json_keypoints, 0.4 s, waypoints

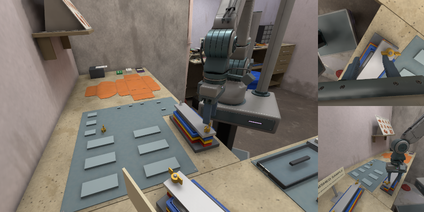R 422 -30 94, 1 0 -100, 99 -11 1, 50. Base. Camera 879 37 371, -77 -43 -47, -47 88 -4
{"arm": {"points": [421.2, -30.0, 214.4, 387.1, -26.0, 94.2, 457.0, -33.9, 94.6]}, "base": [0.0, 0.0, 0.000]}

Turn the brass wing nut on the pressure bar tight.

{"arm": {"points": [434.2, -0.6, 213.8, 399.8, 3.5, 93.7, 469.3, -4.2, 93.9]}}
